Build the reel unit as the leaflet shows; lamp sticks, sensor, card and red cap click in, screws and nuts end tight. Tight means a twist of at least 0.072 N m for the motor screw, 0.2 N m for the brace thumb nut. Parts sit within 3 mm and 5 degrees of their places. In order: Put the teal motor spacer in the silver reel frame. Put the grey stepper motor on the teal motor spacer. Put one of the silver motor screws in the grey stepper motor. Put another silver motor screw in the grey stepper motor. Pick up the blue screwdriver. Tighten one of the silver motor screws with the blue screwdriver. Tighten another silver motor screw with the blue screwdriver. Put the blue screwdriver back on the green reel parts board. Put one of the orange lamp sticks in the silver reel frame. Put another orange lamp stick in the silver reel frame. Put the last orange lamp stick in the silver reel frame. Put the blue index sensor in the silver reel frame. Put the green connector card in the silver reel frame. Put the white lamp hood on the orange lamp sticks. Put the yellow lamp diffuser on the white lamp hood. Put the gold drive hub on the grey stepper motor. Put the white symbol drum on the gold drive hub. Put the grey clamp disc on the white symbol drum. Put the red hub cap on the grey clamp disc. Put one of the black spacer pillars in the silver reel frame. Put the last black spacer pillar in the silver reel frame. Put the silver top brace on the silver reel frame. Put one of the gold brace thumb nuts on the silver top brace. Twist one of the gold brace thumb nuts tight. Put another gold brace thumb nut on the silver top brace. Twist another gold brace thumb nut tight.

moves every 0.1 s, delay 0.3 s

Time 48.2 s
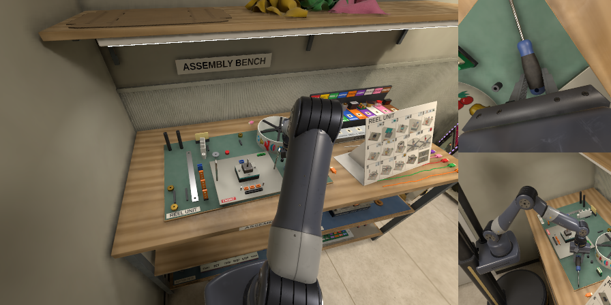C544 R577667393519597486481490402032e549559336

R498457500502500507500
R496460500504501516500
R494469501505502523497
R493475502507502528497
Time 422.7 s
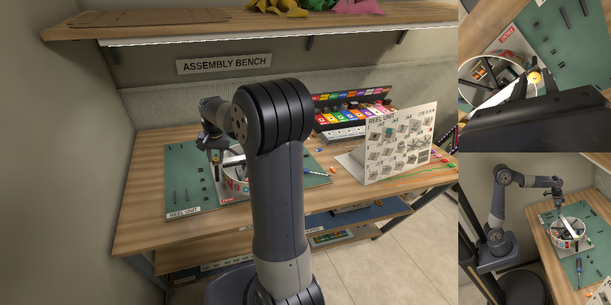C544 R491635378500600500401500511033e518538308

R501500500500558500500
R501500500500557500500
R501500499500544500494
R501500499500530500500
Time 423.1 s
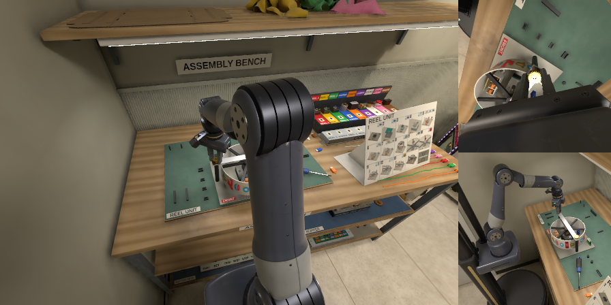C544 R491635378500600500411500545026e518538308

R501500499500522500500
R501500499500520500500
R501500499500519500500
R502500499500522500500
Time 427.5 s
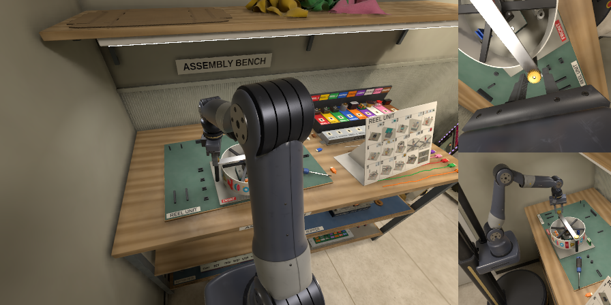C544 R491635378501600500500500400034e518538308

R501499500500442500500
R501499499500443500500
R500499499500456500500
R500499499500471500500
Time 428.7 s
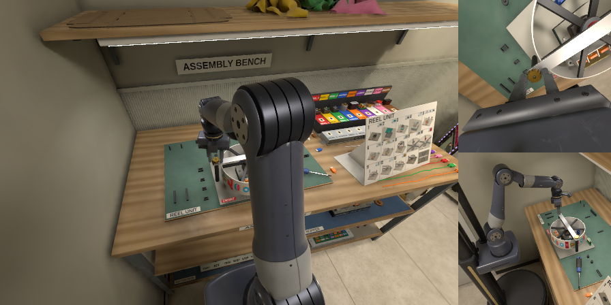C544 R491635378500600501600500490034e518537308

R501500499500441500500
R501499499500440500500
R501499499500440500500
R501499500500440499500
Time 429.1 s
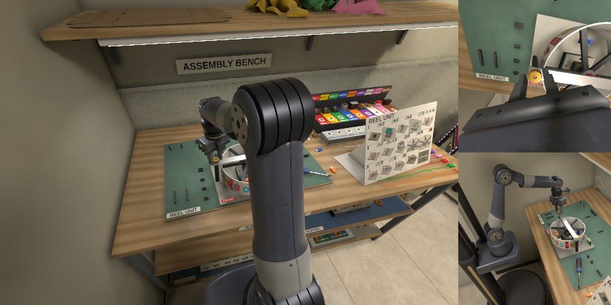C544 R491635378500600500568500573034e518537308

R501499500500441499500
R500500499500440500500
R500500499500440500500
R501499499500441500500
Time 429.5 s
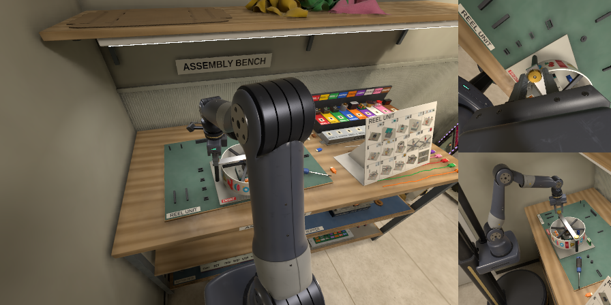C544 R491635378500600500497500600034e518537308

R501499500500440500500
R501499500500445500500
R501500499500465500500
R501500499500488500500
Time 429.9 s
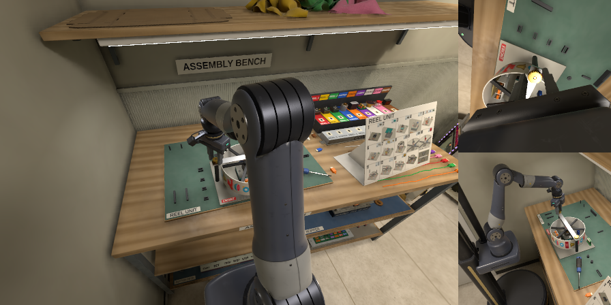C544 R491635378500600500414500551034e518538308

hold
hold
R501499499500525500488
R501499499500550500500
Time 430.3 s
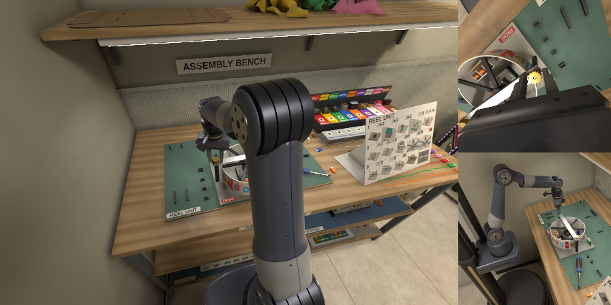C544 R491635378500600500401500511034e518538308

R500499500500558500500
R501499500500560500500
R501500500500559500500
R501500499500557500494
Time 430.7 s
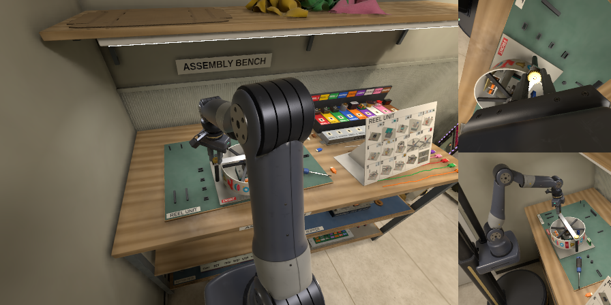C544 R491635378500600500417500555026e518538308

R502500499500544500500
R502499499500529500500
R502499499500522500500
R502499499500519500500
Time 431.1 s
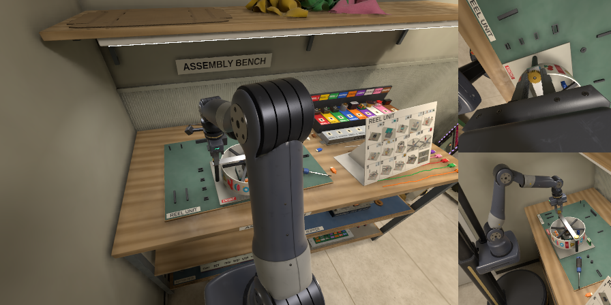C544 R491635378500600500486500599026e518538308

R502499499500519500500
R502500499500522500500
R502500498500536500500
R502500498500551500500
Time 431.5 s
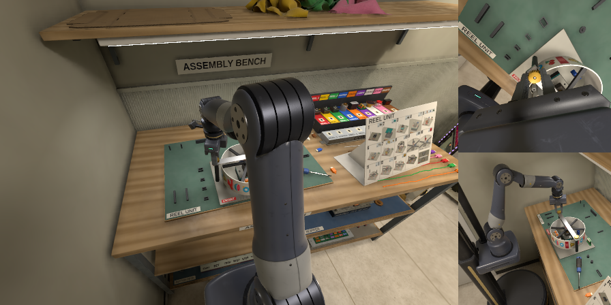C544 R491635378500600500518500598026e518538308

R501500498500558500500
R501500499500560500500
R501500499500561500500
R501500499500560500500
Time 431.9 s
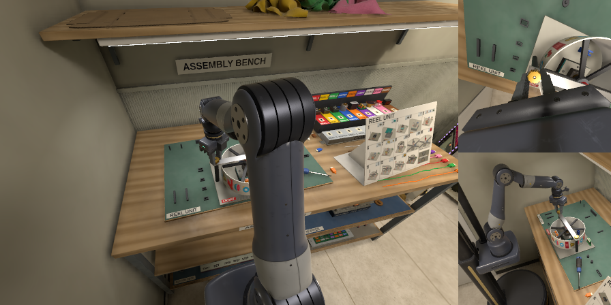C544 R491635378500600500571500571026e518537308

R501500499500559500500
R501500499500557500500
R501500499500544500500
R501500499500528500500
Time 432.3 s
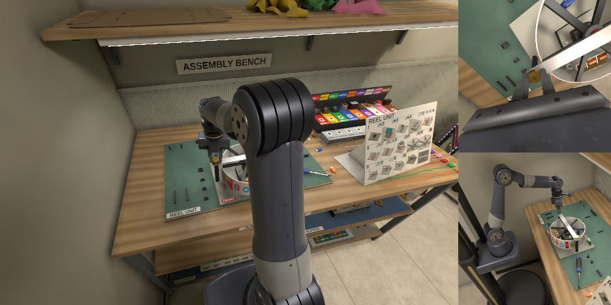C544 R491635378500600501599500489026e518537308

R501500499500521500500
R500500499500520500500
R500500499500519500500
R500500499500522501500
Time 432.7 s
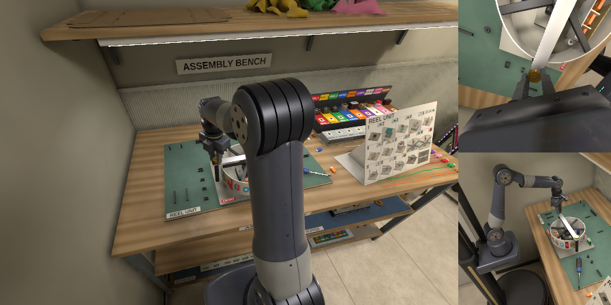C544 R491635378500600500577500436026e518538308

R501500499500536501500
R501500499500551500500
R501500499500559500500
R500500499500557500500
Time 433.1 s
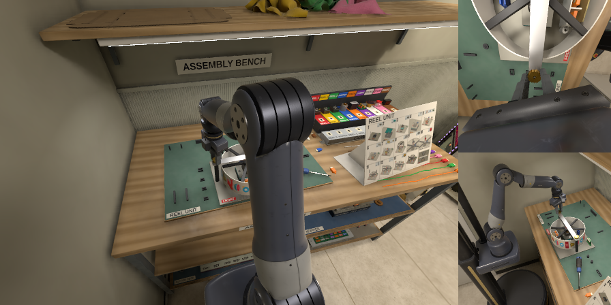C544 R491635378500600500551500414026e518538308

R500500499500543500500
R500500499500528500500
R501500499500521500500
R501500499500520500500
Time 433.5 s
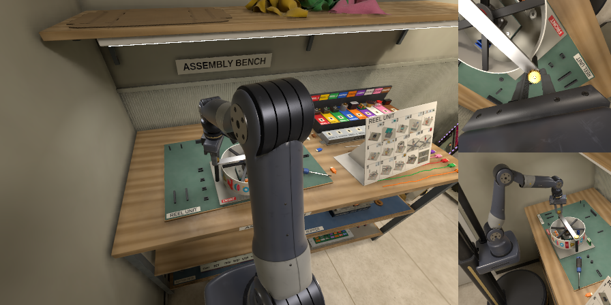C544 R491635378501600500472500404026e518538308

R501500499500520500500
R500500499500517500510
R500500499500503500508
R501499500500497500500
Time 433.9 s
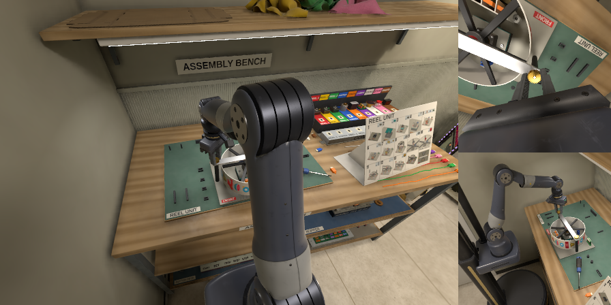C544 R491635378501600500443500418026e518538308

hold
hold
hold
hold
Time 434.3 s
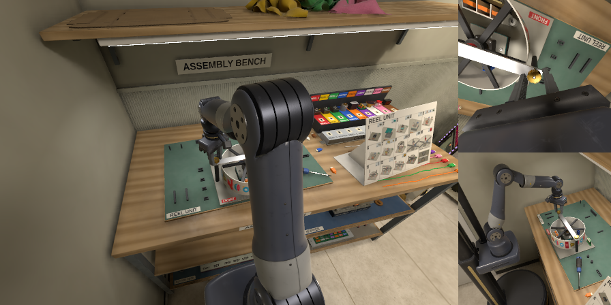C544 R491635378501600500437500422034e517538309

R501499499500478500500
R501500499500455500500
R500500499500447500500
R500499499500447500500
R501499500500447500500
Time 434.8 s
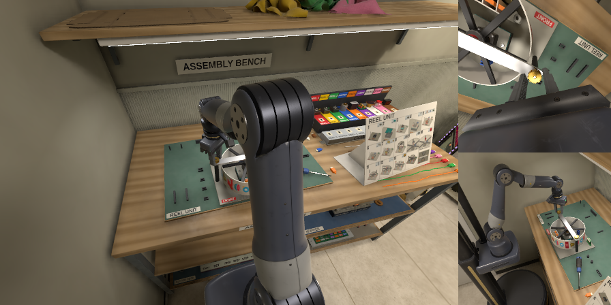C544 R491635378501600500456500410034e518538308

R501499500500451500500
R501500500500469500500
hold
hold
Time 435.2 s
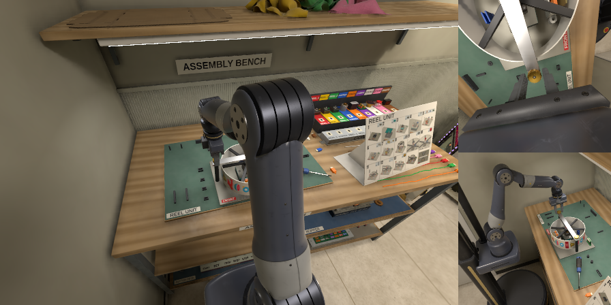C544 R491635378501600500524500403034e518538308

hold
R501499499500500500466
hold
hold
hold
